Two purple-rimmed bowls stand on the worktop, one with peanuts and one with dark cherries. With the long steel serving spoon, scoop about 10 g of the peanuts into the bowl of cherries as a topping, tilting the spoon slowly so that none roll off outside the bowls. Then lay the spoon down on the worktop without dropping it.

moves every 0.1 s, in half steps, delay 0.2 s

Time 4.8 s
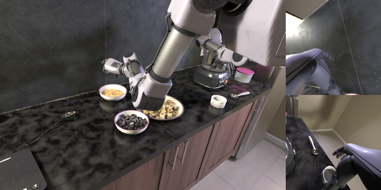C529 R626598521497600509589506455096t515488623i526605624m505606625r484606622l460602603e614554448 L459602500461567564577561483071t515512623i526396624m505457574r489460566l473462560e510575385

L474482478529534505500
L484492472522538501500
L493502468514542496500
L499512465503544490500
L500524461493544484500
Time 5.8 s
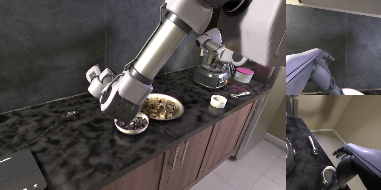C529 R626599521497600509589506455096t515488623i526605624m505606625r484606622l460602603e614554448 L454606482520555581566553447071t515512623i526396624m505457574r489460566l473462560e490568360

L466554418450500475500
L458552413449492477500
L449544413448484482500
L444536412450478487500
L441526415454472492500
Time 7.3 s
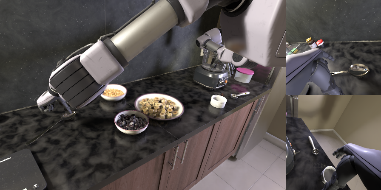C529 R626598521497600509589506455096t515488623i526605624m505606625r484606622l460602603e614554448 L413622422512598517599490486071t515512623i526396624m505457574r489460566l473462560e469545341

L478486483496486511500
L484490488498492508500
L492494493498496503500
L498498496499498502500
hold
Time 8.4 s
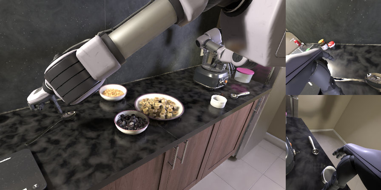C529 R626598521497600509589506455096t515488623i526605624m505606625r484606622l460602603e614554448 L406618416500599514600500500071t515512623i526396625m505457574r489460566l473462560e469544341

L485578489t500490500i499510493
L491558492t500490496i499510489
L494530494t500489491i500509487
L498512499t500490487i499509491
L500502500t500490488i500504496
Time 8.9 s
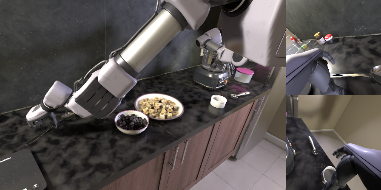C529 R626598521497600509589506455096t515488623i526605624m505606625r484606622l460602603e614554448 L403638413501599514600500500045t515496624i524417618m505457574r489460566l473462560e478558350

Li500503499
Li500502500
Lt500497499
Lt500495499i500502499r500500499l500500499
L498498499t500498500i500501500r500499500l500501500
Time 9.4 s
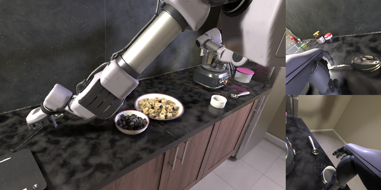C529 R626599521497600509589506455096t515488623i526605624m505606625r484606622l460602603e614554448 L402640413500599514600500500026t516483608i523426610m505457574r489460566l473462560e479559351

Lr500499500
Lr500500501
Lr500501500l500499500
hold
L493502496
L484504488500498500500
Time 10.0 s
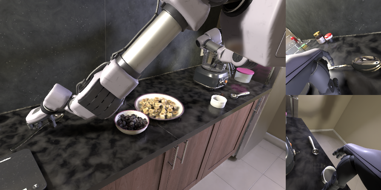C529 R626598521497600509589506455096t515488623i526605624m505606625r484606622l460602603e614554448 L402639413500599514600500500023t515480608i523428610m505457574r489460566l473463560e479558351

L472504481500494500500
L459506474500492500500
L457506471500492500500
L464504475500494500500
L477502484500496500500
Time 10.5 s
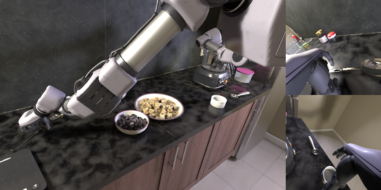C529 R626598521497600509589506455096t515488623i526605624m505606625r484606622l460602603e614554448 L395641408500599514600500504023t515480608i523428610m505457574r489460566l473462560e477558354

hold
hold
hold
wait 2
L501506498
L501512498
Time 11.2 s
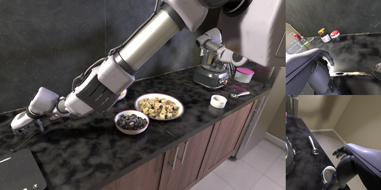C529 R626599521497600509589506455096t515488623i526605624m505606625r484606622l460602603e614554448 L391641406499599514600500506023t515480608i523428610m505457574r489460566l473462560e476557357

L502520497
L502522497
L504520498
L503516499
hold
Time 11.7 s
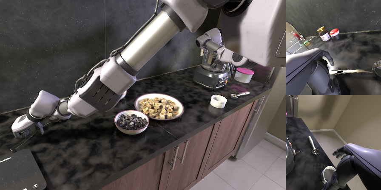C529 R626598521497600509589506455096t515488623i526605624m505606625r484606622l460602603e614554448 L392645405499599514600500506023t515480608i523428610m505457574r489460566l473462560e477559359

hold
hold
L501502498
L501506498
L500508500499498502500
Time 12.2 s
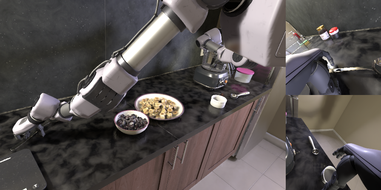C529 R626599521497600509589506455096t515488623i526605624m505606625r484606622l460602603e614554448 L392647405499599514600500506023t515480608i523428610m505457574r489460566l473462560e478560361

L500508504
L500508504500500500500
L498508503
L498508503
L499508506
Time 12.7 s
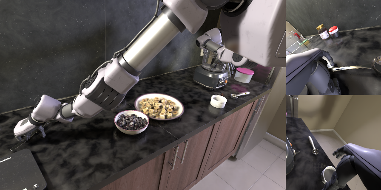C529 R626598521497600509589506455096t515488623i526605624m505606625r484606622l460602603e614554448 L392649405499599514600500507023t515480608i523428610m505457574r489460566l473462560e479561364

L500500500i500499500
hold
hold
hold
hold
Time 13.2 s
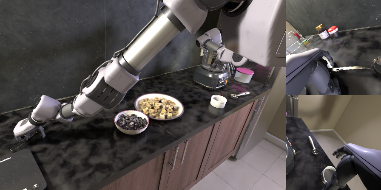C529 R626599521497600509589506455096t515488623i526605624m505606625r484606622l460602603e614554448 L391649406499599514600500507023t515480608i523427609m505457574r489460566l473462560e479561366

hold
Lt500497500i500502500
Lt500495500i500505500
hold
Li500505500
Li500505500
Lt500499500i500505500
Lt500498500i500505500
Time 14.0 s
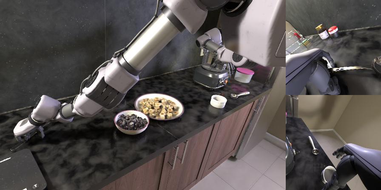C529 R626598521497600509589506455096t515488623i526605624m505606625r484606622l460602603e614554448 L392649406499599514600500507016t516475608i523433609m505457574r489460566l473462560e479561366

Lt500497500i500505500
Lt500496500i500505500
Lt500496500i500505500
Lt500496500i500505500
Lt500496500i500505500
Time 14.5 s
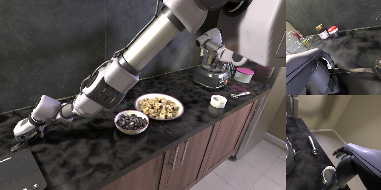C529 R626598521497600509589506455096t515488623i526605624m505606625r484606622l460602603e614554448 L392649406499599514600500507008t516472608i522441610m505457574r489460566l473462560e479561366

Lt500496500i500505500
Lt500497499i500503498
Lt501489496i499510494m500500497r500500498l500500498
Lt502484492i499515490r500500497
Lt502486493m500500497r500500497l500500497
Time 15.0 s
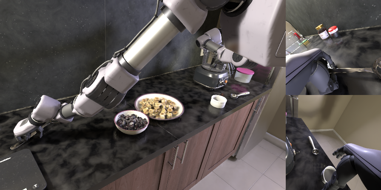C529 R626598521497600509589506455096t515488623i526605624m505606625r484606622l460602603e614554448 L392649405499599514600500507000t516466608i521448608m505457574r489460566l473462559e479561366

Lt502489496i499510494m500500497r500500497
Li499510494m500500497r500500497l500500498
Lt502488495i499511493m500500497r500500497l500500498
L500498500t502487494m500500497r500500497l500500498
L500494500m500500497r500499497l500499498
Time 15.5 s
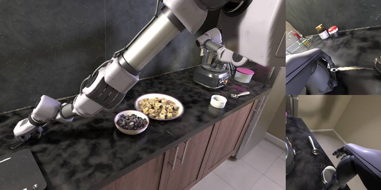C529 R626598521497600509589506455096t515488623i526605624m505606625r484606622l460602603e614554448 L392649406499599514600500507000t515461607i521452608m505457568r489460561l473462556e479561366

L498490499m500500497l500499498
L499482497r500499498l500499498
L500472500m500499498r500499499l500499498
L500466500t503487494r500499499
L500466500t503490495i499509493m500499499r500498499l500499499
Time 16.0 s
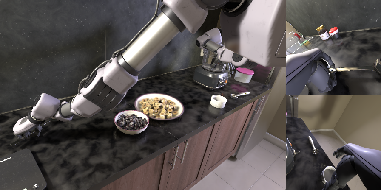C529 R626598521497600509589506455096t515488623i526605624m505606625r484606622l460602603e614554448 L392646405499599514600500507000t514460607i521452608m505457564r488459557l472461552e478560363

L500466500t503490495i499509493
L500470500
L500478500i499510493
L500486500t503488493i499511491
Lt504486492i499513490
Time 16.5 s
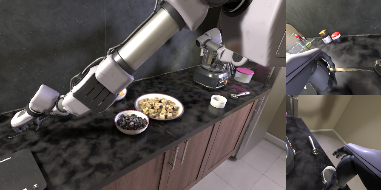C529 R626598521497600509589506455096t515488623i526605624m505606625r484606622l460602603e614554448 L392638405498599513600501507000t514459607i521452609m505455563r488457556l472460551e475556354

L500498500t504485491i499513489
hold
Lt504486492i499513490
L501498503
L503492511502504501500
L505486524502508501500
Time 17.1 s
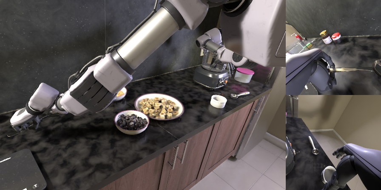C529 R626598521497600509589506455096t515488623i526605624m505606625r484606622l460602603e614554448 L392637405499599513600500507000t514459607i521452608m505455563r488457556l472460551e474555352

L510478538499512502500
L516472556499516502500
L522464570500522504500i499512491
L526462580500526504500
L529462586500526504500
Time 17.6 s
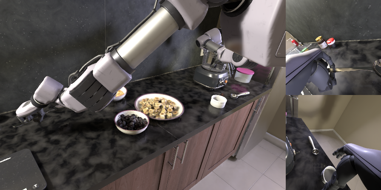C529 R626599521497600509589506455096t515488623i526605624m505606625r484606622l460602603e614554448 L395631415498599513600502496000t514459607i521452608m505455563r488457556l472460551e474554352

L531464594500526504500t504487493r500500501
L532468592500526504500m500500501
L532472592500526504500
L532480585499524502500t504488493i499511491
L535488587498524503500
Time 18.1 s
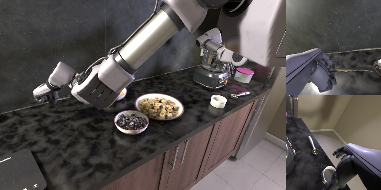C529 R626598521497600509589506455096t515488623i526605624m505606625r484606622l460602603e614554448 L402622438497599513596507473000t514458607i521452609m505455563r488457556l472460551e476558360

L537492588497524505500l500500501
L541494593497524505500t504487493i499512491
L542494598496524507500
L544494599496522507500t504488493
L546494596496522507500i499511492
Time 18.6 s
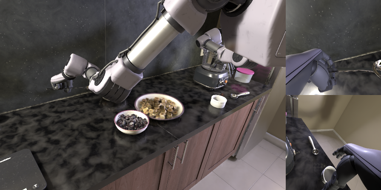C529 R626599521497600509589506455096t515488623i526605624m505606625r484606622l460602603e614554448 L412619462495599510587509452000t514458607i521452609m505455564r488457556l472460552e482563377

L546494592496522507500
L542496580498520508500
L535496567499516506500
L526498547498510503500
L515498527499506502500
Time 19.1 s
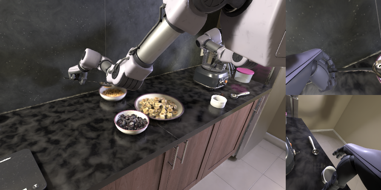C529 R626598521497600509589506455096t515488623i526605624m505606625r484606622l460602603e614554448 L424618486490599508575513435000t514458607i521452609m505455564r488457556l472460552e492564398

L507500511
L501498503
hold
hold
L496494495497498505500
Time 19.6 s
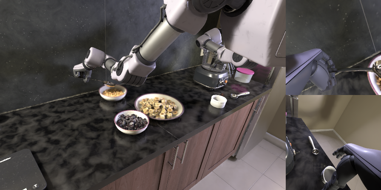C529 R626599521497600509589506455096t515488623i526605624m505606625r484606622l460602603e614554448 L426618491489599508572513432000t514458607i521452609m505455564r488457556l472460552e495562404

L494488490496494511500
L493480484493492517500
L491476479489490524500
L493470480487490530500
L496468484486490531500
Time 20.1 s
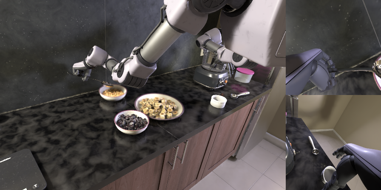C529 R626599521497600509589506455096t515488623i526605624m505606625r484606622l460602603e614554448 L425615489479598503574518435000t514458607i521452609m505455564r488457556l472460552e496564403

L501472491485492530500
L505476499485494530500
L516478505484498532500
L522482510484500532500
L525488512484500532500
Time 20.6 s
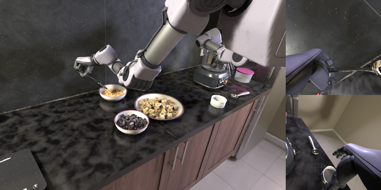C529 R626598521497600509589506455096t515488623i526605624m505606625r484606622l460602603e614554448 L424607485453587488571530437000t514458607i521452609m505455564r488457556l472460552e500566403

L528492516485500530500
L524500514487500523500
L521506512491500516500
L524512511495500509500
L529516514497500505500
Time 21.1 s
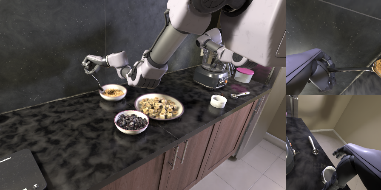C529 R626598521497600509589506455096t515488623i526605624m505606625r484606622l460602603e614554448 L429604488433570478563538432000t514458607i521452609m505455564r488457556l472460552e507566408

L527518513500500500500
L523522513502500497500
L520526509505500491500
L518524508506500490500
L518520508507500488500
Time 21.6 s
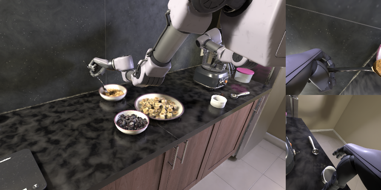C529 R626599521497600509589506455096t515488623i526605624m505606625r484606622l460602603e614554448 L436609491431569477562539432000t514458607i521452609m505455564r488457557l472460552e511565412

L519518511506500485500
L517518510507500483500
L512520507510500483500
L505528503513500477500
L500532500514500471500
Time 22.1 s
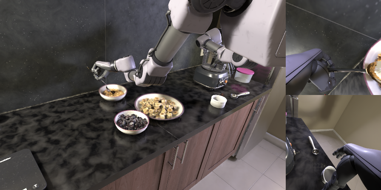C529 R626598521497600509589506455096t515488623i526605624m505606625r484606622l460602603e614554448 L441615494441578481567535434000t514458607i521452609m505455564r488457557l472460552e513565413

L495534497516500468500
L491536495516500468500
L488534493515500470500
L486532492515500470500
L486530492514500471500
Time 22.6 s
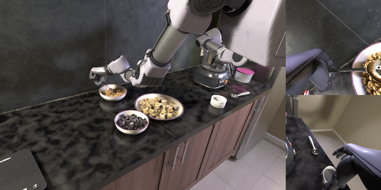C529 R626599521497600509589506455096t515488623i526605624m505606625r484606622l460602603e614554448 L441624494463593493575525439000t514458607i521452609m505455564r488457557l472460552e510566411

L485528494513500473500
L485520494513500473500
L483512493515500474500
L486508492514500476500
L486506492512500475500
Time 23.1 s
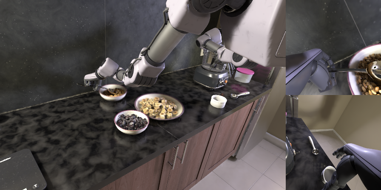C529 R626598521497600509589506455096t515488623i526605624m505606625r484606622l460602603e614554448 L438631492488599506580513441000t514458607i521452609m505455564r488457556l472460552e504565409

L485504494512502475500
L483502493513500473500
L483504493513500473500
L485504494513500473500
L487504495512500475500
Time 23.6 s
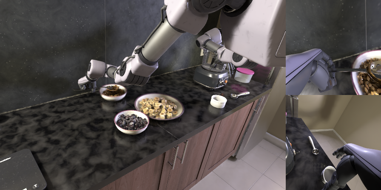C529 R626599521497600509589506455096t515488623i526605624m505606625r484606622l460602603e614554448 L435633491511598518581501442000t514458607i521452609m505455564r488457556l472460552e497563406

L490502494510500478500
L491500495509500484500
L495500497506500490500
hold
hold
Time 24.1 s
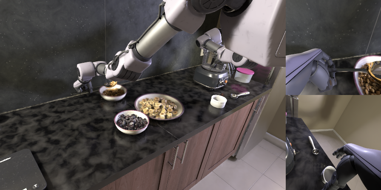C529 R626598521497600509589506455096t515488623i526605624m505606625r484606622l460602603e614554448 L433634490528592527581492441000t514458607i521452609m505455564r488457556l472460552e490559406

L500500500501500498500
hold
hold
hold
hold
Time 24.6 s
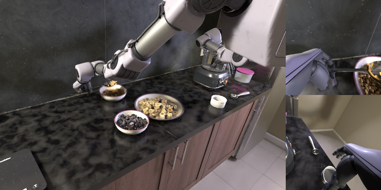C529 R626599521497600509589506455096t515488623i526605624m505606625r484606622l460602603e614554448 L433634490530591528580491441000t514458607i521452609m505455564r488457556l472460552e489558406

hold
L502500501
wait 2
L500500500
hold
L498498499499500502500
L497494498497500505500
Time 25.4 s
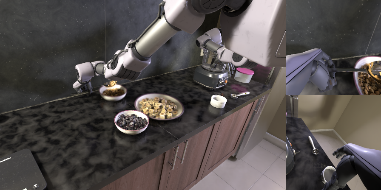C529 R626598521497600509589506455096t515488623i526605624m505606625r484606622l460602603e614554448 L433634490530591528580491441000t514458607i521452609m505455564r488457556l472460552e490558406

L495490497494500510500
L493484496493500517500
L493480496491500523500
L494474494488500528500
L496474495487500530500
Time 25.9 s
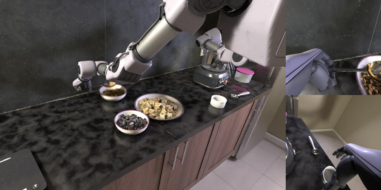C529 R626598521497600509589506455096t515488623i526605624m505606625r484606622l460602603e614554448 L431632489521595523581497442000t514458607i521452609m505455564r488457556l472460552e491560404

L497472498487500530500
L500472500487500527500
L502472501488500525500
L505474503489500524500
L508474502489500524500
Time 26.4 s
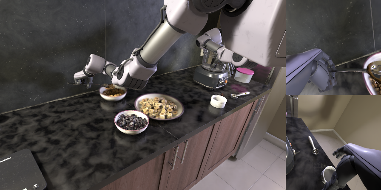C529 R626598521497600509589506455096t515488623i526605624m505606625r484606622l460602603e614554448 L429624488495599512580511441000t514458607i521452609m505455564r488457556l472460552e496565401

L509472505489500524500
L510474506489500524500
L509476508489500524500
L510480506489500519500
L510484506491500516500
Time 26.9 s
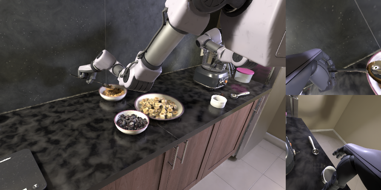C529 R626598521497600509589506455096t515488623i526605624m505606625r484606622l460602603e614554448 L431618488474596502577522439000t514458607i521452609m505455564r488457556l472460552e501567402

L507488504494500510500
L505494503497500505500
L502496501
hold
L498500499500500500500
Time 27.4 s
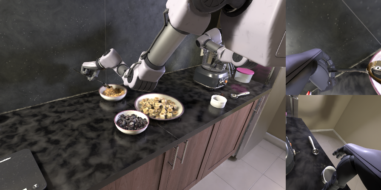C529 R626598521497600509589506455096t515488623i526605624m505606625r484606622l460602603e614554448 L432614489463593496574526438000t514458607i521452609m505455564r488457556l472460552e504567404

hold
hold
hold
hold
hold
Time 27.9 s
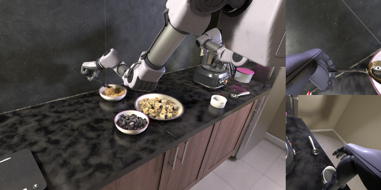C529 R626598521497600509589506455096t515488623i526605624m505606625r484606622l460602603e614554448 L432614489463593496574526438000t514458607i521452609m505455564r488457556l472460552e504567404

L502496501499500502500
L503494502499500506500
L507490504498500508500
L510488503494500510500
L510484506494500510500
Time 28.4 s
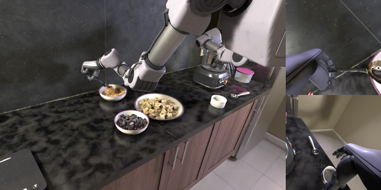C529 R626598521497600509589506455096t515488623i526605624m505606625r484606622l460602603e614554448 L432613489460592495573528438000t514458607i521452609m505455564r488457556l472460552e505567404

L510486506496500511500
L509490505497500510500
L505494503496500507500
hold
hold
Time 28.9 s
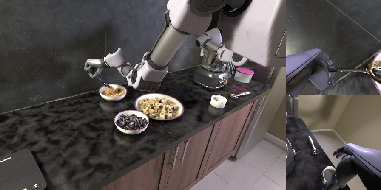C529 R626599521497600509589506455096t515488623i526605624m505606625r484606622l460602603e614554448 L435610490452587491570532436000t514458607i521452609m505455564r488457556l472460552e508568405

hold
hold
hold
hold
hold
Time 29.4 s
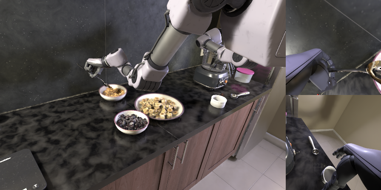C529 R626598521497600509589506455096t515488623i526605624m505606625r484606622l460602603e614554448 L435610490451587490570532436000t514458607i521452609m505455564r488457556l472460552e508568406

hold
L498502499502500497500
L495504497505500491500
L491508495506500485500
L487512495509500480500
